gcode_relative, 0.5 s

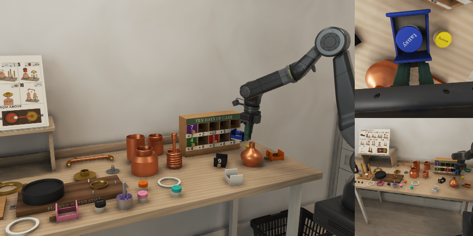R 515 184 93, 8 4 -100, 43 -90 0, 13. Base. Camera -600 1034 506, 89 -40 -23, -41 -91 0

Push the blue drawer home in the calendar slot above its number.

G91 G1 X11.1 Y0.0 Z-24.2 A-0.1 B-0.2 C-22.6 S0.2
